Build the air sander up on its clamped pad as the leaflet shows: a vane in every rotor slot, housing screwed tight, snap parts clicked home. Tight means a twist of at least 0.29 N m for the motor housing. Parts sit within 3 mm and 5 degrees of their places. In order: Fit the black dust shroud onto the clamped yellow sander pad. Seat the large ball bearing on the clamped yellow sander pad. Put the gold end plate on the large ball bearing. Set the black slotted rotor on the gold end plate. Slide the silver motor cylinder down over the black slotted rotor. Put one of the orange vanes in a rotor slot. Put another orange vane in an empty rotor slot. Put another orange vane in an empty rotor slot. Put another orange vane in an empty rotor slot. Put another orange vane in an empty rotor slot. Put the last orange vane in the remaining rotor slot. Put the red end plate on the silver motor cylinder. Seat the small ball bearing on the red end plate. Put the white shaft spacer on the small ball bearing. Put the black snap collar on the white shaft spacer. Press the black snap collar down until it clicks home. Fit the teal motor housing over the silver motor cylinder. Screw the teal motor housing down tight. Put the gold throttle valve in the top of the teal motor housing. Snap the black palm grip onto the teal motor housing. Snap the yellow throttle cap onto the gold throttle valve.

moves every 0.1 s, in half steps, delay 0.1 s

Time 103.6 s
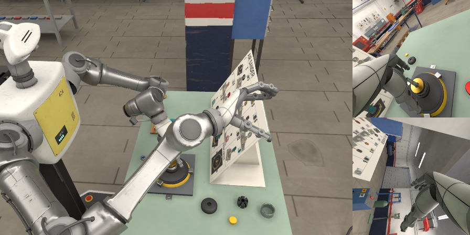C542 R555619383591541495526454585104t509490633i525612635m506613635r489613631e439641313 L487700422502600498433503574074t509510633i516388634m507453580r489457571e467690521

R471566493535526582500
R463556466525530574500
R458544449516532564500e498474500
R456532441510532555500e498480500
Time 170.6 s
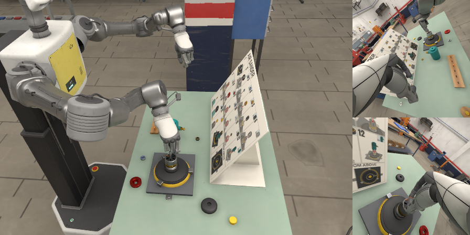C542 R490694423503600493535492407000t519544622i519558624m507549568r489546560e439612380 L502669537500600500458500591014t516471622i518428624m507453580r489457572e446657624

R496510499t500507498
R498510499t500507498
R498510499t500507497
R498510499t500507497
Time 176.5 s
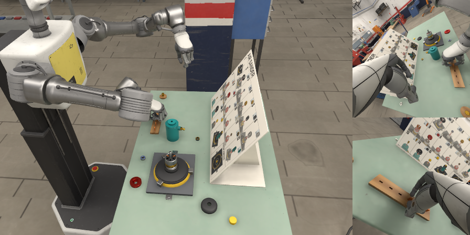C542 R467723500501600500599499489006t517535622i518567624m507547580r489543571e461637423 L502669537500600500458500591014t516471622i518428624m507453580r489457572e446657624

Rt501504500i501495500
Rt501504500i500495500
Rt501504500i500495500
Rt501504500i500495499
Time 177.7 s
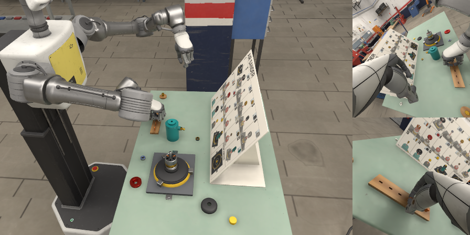C542 R467723500501600500599499489000t518542622i519557623m507547575r489543567e461637423 L502669537500600500458500591014t516471622i518428624m507453580r489457572e446657624

Rt500507498m500500497r500501497
Re490540478
Rt500507497m500500497r500501497e478582460
R499500496500500500500e469598460
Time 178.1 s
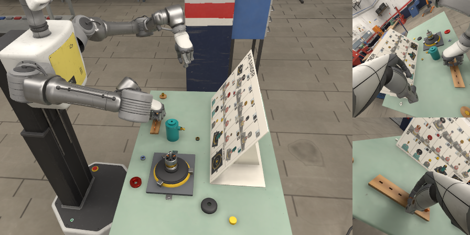C542 R467723500500600500599500490000t518542622i519557624m507547572r489544563e460641422 L502669537500600500458500591014t516471622i518428624m507453580r489457572e446657624

Rt500507497m500501497r500501498e463602468
R498500499e458602473
Re454600481
Rt500507498m500501499r500501499e450598490
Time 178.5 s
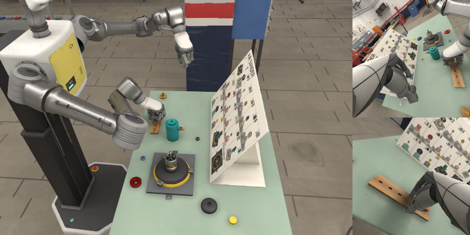C542 R467723500500600500599500490000t518543622i519557623m507548569r489545561e453662415 L502669537500600500458500591014t516471622i518428624m507453580r489457572e446657624

Re445596495
Re449582503
hold
hold
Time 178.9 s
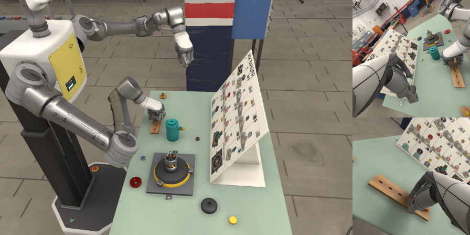C542 R467723500500600500599500490000t518543622i519557624m507549568r489546560e442681414 L502669537500600500458500591014t516471622i518428624m507453580r489457572e446657624

hold
Rt500507497
R497496497
R497490497
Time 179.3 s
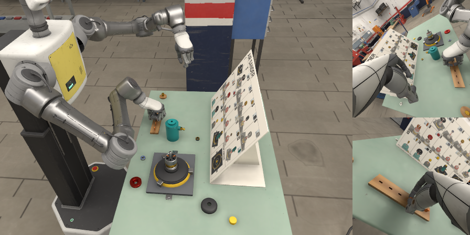C542 R468723500500600500599500490000t518543622i519557624m507549568r489546560e441682414 L502669537500600500458500591014t516471622i518428624m507453580r489457572e446657624

R498482499
R498470499
R499458494500498500500
R502440483500492500500
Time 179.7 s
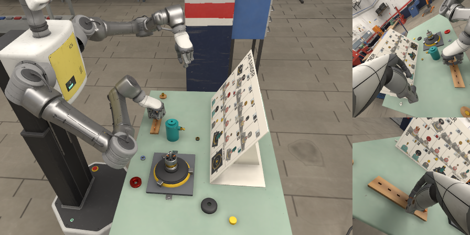C542 R467719499500600500599500490000t518543622i519557624m507549568r489546560e442681414 L502669537500600500458500591014t516471622i518428624m507453580r489457572e446657624

R507426469500486498500
R513424447500478498500t500507498
R518428425500472498500t500507498
R523438410501468498500t500507497e471426377
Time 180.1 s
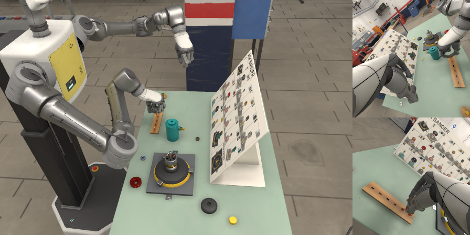C542 R469705493501600500600499500000t518543622i519557624m507549568r489546560e444673406 L502669537500600500458500591014t516471622i518428624m507453580r489457572e446657624

R526450405501464498500t500507497
R527460402501462498500t500507497
R527468402501462498500t500507497
R525474403501464498500t500507497
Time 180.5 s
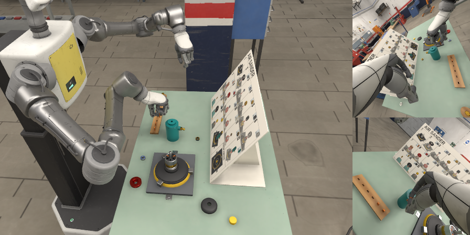C542 R475694473503600501597497526000t518543622i519557624m507549568r489546560e434658379 L502669537500600500458500591014t516471622i518428624m507453580r489457572e446657624

R525476403501464498500t500507497
R527478401503462497500t500507498i501493497e413418423
R530478398504462499500t500507498
R531478395504464499500t500507498
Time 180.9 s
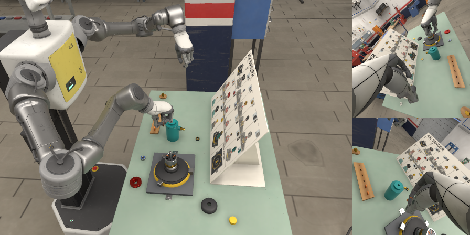C542 R481689453504600502585495552000t518543622i519557624m507549568r489546560e415642359 L502669537500600500458500591014t516471622i518428624m507453580r489457572e446657624

R531480395503466497500t500507497
R530484398503472497500t500507497
R528492406502478500500t500507497
R521504427502484500500t500507497
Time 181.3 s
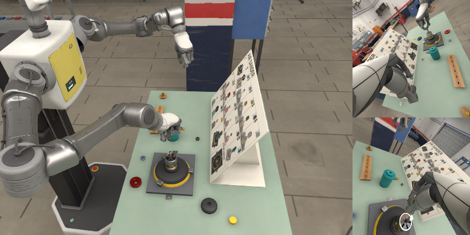C542 R488685431505600505569493572000t518543622i519557624m507549568r489546560e402626352 L502669537500600500458500591014t516471622i518428624m507453580r489457572e446657624

R514518449502490500500t500507497
R507532471t500507497
R499542490t500507497
R498540499498500500500t500507497
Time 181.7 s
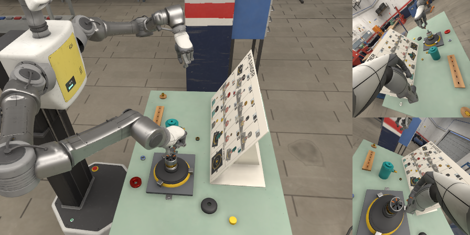C542 R491689419505600508563491577000t518543622i519557624m507549568r489546560e400625351 L502669537500600500458500591014t516471622i518428624m507453580r489457572e446657624

R498530500t500507497
R499516502t500507497
Rt500507497
Rt500507497
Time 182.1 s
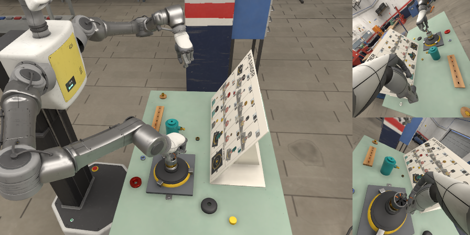C542 R491696418505600507563492577000t518543622i519557624m507549568r489546560e400628351 L502669537500600500458500591014t516471622i518428624m507453580r489457572e446657624

Rt500507497
Rt500507497
Rt500507497
Rt500507497
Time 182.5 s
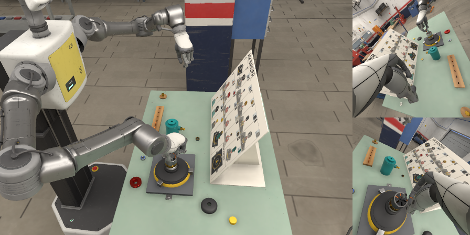C542 R491696418505600507563492577000t518543622i519557624m507549568r489546560e400628351 L502669537500600500458500591014t516471622i518428624m507453580r489457572e446657624

R497498503t500507497
Rt500507497
Rt500507497
Rt499507497
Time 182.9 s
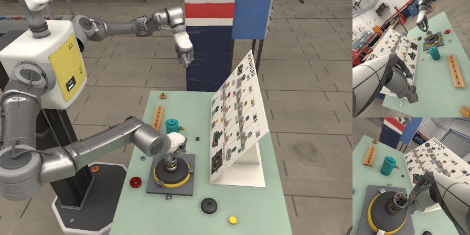C542 R491696419505600507563492577000t518543621i519557624m507549568r489546560e400628351 L502669537500600500458500591014t516471622i518428624m507453580r489457572e446657624

Rt499507497
Rt499507497
R495500503501502498500t499507497
R495502503503502497500t499507498
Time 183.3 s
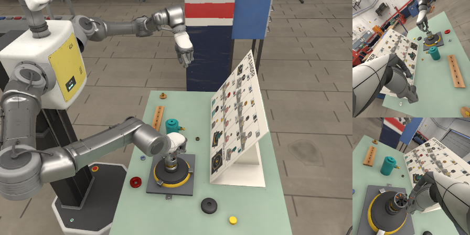C542 R491696419505600507563492577000t518543621i519557624m507549568r489546560e400628351 L502669537500600500458500591014t516471622i518428624m507453580r489457572e446657624

R495504503t499507498
R497506503t499507497
R497508503t499507497
R498508500t499507497
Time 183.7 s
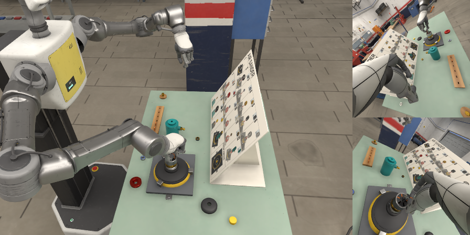C542 R491697419506599508564490576000t518543622i519557624m507549568r489546560e400629351 L502669537500600500458500591014t516471622i518428624m507453580r489457572e446657624

R498508500t499507497
R498508500t499507497
R498508500t499507497
R498504500t499507497
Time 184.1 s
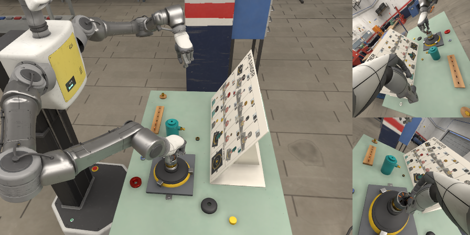C542 R491699419506599508564490576000t518543621i519557624m507549568r489546560e400630351 L502669537500600500458500591014t516471622i518428624m507453580r489457572e446657624

Rt499507498
Rt499507498
Rt499507497
Rt499507497
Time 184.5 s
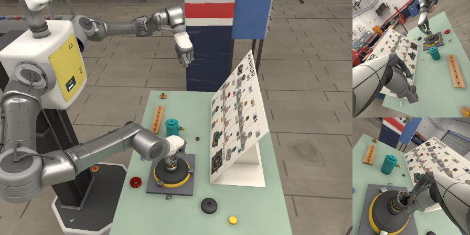C542 R491700419506599508564490576000t518543622i519557624m507549568r489546560e400631351 L502669537500600500458500591014t516471622i518428624m507453580r489457572e446657624

R496500501t500503499i501497498
Rt500500501i500500501
R498500500t500499500i500501500
R498498500
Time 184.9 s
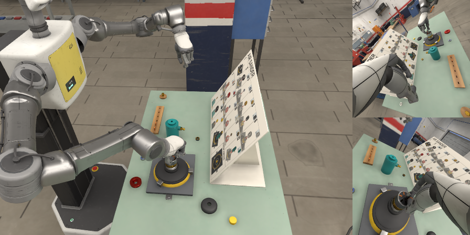C542 R491700419506599508564490576000t518542622i519558624m507549568r489546560e400631351 L502669537500600500458500591014t516471622i518428624m507453580r489457572e446657624

R498496500t500499499i500501499
Rt500498500i500501500
R498484500t499494500i499506500m500500501r500499501
R498468500m500499506r500498505
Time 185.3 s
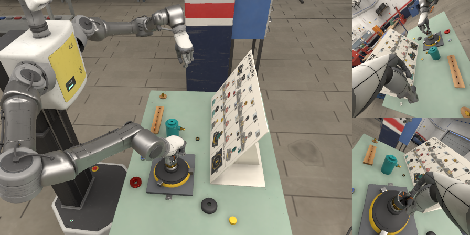C542 R491700419506599508564490576000t518540622i519560624m507549568r489546560e400631351 L502669537500600500458500591014t516471622i518428624m507453580r489457572e446657624

R497454505t499497500m500498508r500499507
R494444508t500500501m499498508r500500507e500470500 Le503500497
R489448523t500499500i500502499m499500506r500499506
R484462543502500500500t500499500m500500502r500499504
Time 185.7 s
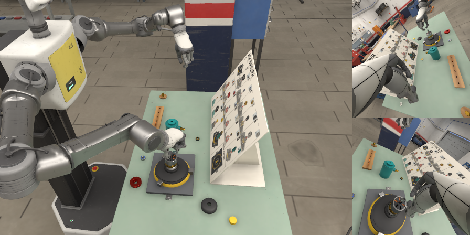C542 R490691420506599508564490576004t517536622i518565624m507547575r489545567e399626351 L502669537500600500458500591014t516471622i518428624m507453580r489457572e446657624

R476482568i500501500m500500502r500499503
R468498586500500500500m500500502
R464512596500502500500
R463520600500506500500
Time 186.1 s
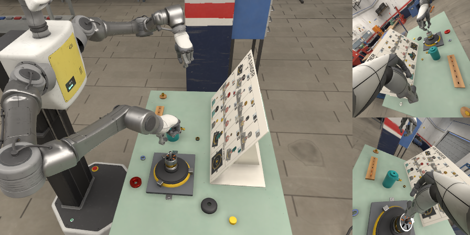C542 R486687433506599508564490576006t517535622i518567624m507546579r489543571e402626352 L502669537500600500458500591014t516471622i518428624m507453580r489457572e446657624

R465524591498514500500
R469524580499526502500
R474520568499534502500
R478518559498536500500
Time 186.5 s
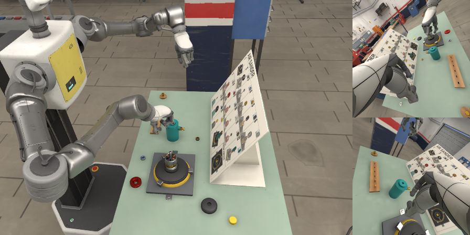C542 R478692454506600506574492566006t517535622i518567624m507547580r489543571e411640357 L502669537500600500458500591014t516471622i518428624m507453580r489457572e446657624

R481516554498538500500
R480516552499538502500
R480516550497536503500
R482518550497536503500
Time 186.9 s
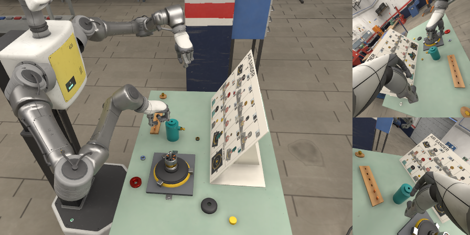C542 R475696466505600504590493543006t517535622i518567624m507547580r489543571e421656367 L502669537500600500458500591014t516471622i518428624m507453580r489457572e446657624

R481520548497536503500
R481522548497538505500e553542581
R482524550497538505500e549542589
R480526552497536505500
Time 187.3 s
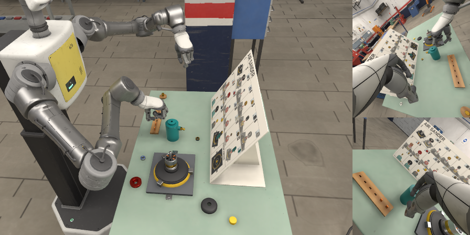C542 R471700477503600502599496516006t517535622i518567624m507547580r489543571e432668382 L502669537500600500458500591014t516471622i518428624m507453580r489457572e446657624

R480532552497532505500
R482536550497530503500
R483536539497522503500
R489532521499510502500
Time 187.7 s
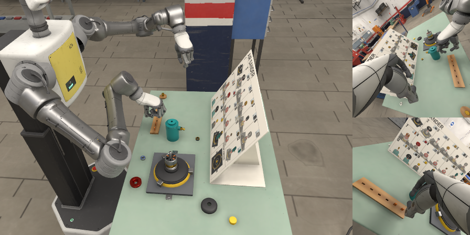C542 R467707488501600501600499492006t517535622i518567624m507547580r489543571e438679402 L502669537500600500458500591014t516471622i518428624m507453580r489457572e446657624

R494522508
R496510501
hold
hold
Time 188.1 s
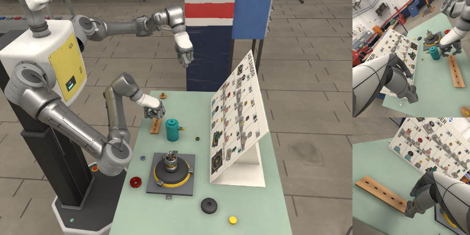C542 R466711490500600500599500490006t517535622i518567624m507547580r489543571e438682407 L502669537500600500458500591014t516471622i518428624m507453580r489457572e446657624

hold
hold
hold
R499498494
hold
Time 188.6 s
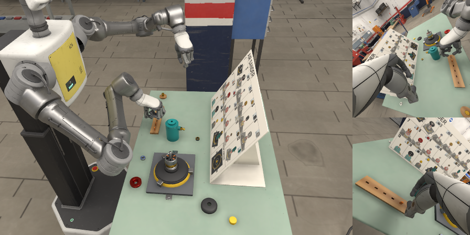C542 R467711490500600500599500490006t517535622i518567624m507547580r489543571e438682407 L502669537500600500458500591014t516471622i518428624m507453580r489457572e446657624

hold
R496502499
R497516503e500502500
R498532507e497508503
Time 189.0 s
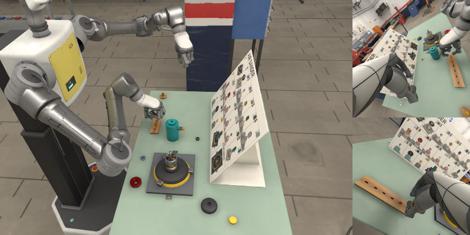C542 R466712490500600500599500490006t517535622i518567624m507547580r489543571e438682406 L502669537500600500458500591014t516471622i518428624m507453580r489457572e446657624

R498538507e492512502
R497538505e488514503
R497532503e490512501
R498526500e492508500
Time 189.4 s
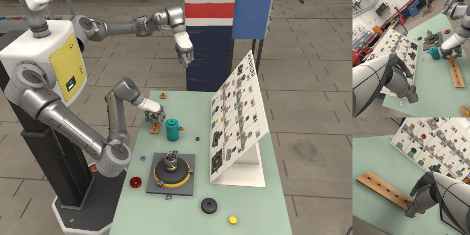C542 R466719491500600500599500490006t517535622i518567624m507547580r489543571e436685407 L502669537500600500458500591014t516471622i518428624m507453580r489457572e446657624

R498514499
R498504499
hold
R498498499500502498500t500501500i500498500
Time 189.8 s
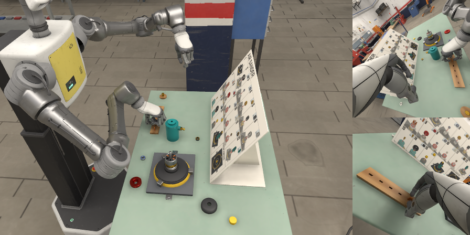C542 R466723492500600500599500490006t517535622i518567624m507547580r489543571e435686407 L502669537500600500458500591014t516471622i518428624m507453580r489457572e446657624

Rt501505500i501494500
R498498499500500500500
Rt501505500i501494499
Rt501505500i500494499
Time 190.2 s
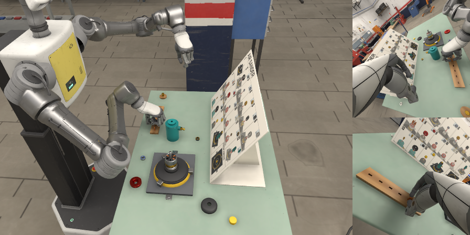C542 R466723492500600500599500489000t518538622i519563624m507547580r489543571e435686407 L502669537500600500458500591014t516471622i518428624m507453580r489457572e446657624

Ri500495500
Rt501505500i500496500
Rt500502499i500498498
Rt500505498i501495497m500500498r500500497
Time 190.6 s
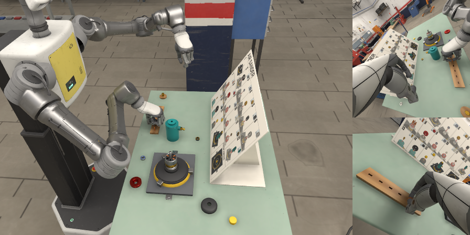C542 R466723492500600500599500489000t518542623i519559625m507547580r489543571e435686407 L502669537500600500458500591014t516471622i518428624m507453580r489457572e446657624

Rt501507496i502493495m500500496
Rt500507497r500500497
Rt500507497i501493496m500500497r500500497
R498492499t500507498m500500497r500500497
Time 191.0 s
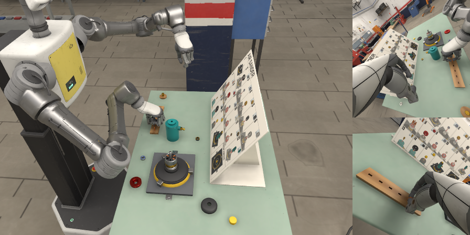C542 R466723492500600500599500489000t518543622i520558623m507547576r489544568e435686407 L502669537500600500458500591014t516471622i518428624m507453580r489457572e446657624

R498482499t501507498i501493497m500500497r500500497
R498472499t500507498m500500497r500501497
R499466496t500507498m500500497r500501497
R499450490e515478494
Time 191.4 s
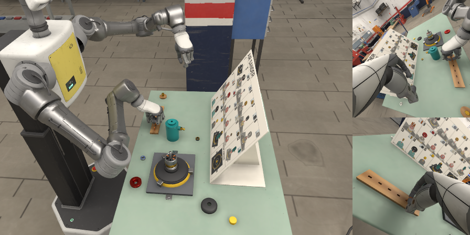C542 R466720491500600500599500489000t518543622i520558623m507547573r489544564e436686407 L502669537500600500458500591014t516471622i518428624m507453580r489457572e446657624

R503434479t500507497m500500497r500501498e517468487
R508428459500502498500e513462468
R513426439
R518434423500502498500t500507498m500502499r500501499
